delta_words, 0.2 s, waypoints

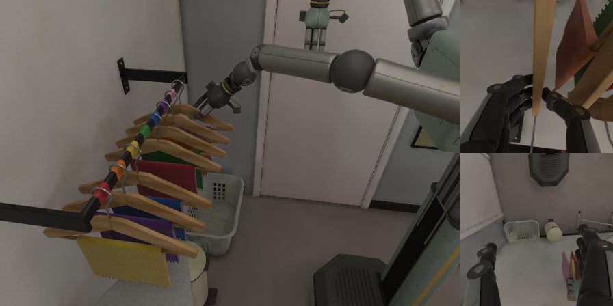R 288 339 1038, 0 100 0, -16 0 -99, 126, tips 0 -75 145, 23 74 147, 0 74 147, -23 74 147. L -112 524 928, -68 71 17, -20 4 -98, 6, tips 0 15 144, 23 -9 146, 0 -9 146, -23 -9 146. Base. Camera 1729, 0 60 80, 100 0 0

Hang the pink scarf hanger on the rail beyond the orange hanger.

R near 1 tipaway 0 L down 4 ccw 1 open 2t500501500i500499500m500499500r500499500 B501500500
